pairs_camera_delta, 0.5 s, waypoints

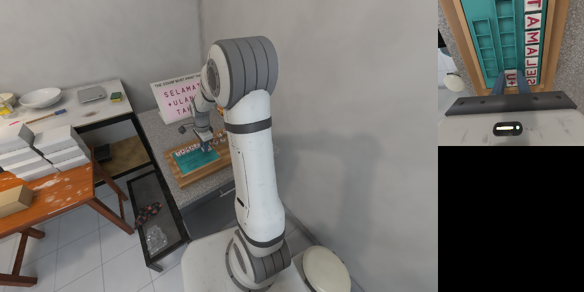R -72 8 775, 0 70 72, -52 -61 60, 25. Base. Head -17 46. Camera 637, 0 -70 -72

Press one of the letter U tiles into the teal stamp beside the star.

position x=+0 y=+16 z=+16 rotation rx=+0.1 ry=+0.0 rz=+0.0 grip=-25 | base forward=+0 left=+0 turn_left=+0.0
